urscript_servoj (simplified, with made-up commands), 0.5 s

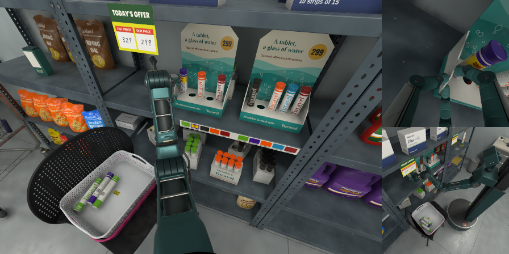R joints -21 57 86 7 -81 110, 735 191 485, 77 -24 -59, -29 -96 0, 20, tips 0 -1 148, 23 13 152, -24 14 153. Torso joints 310. Base. Head 9 43. Camera 112 14 851, 73 12 -68, 16 -99 0
servoj([-0.3731, 1.0009, 1.5092, 0.1198, -1.4121, 1.9278])
rq_move(220)
set_thumb([0.000, -0.001, 0.148])
set_index([0.023, 0.013, 0.152])
set_middle([-0.024, 0.014, 0.153])
set_torso([0.310])
set_base([0.000, 0.000, 0.0000])
set_head([0.1609, 0.7425])

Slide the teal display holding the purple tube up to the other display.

servoj([-0.3223, 0.9826, 1.5592, 0.1712, -1.4476, 1.9042])
rq_move(218)
set_thumb([0.000, 0.009, 0.142])
set_index([0.020, 0.011, 0.153])
set_middle([-0.022, 0.013, 0.152])
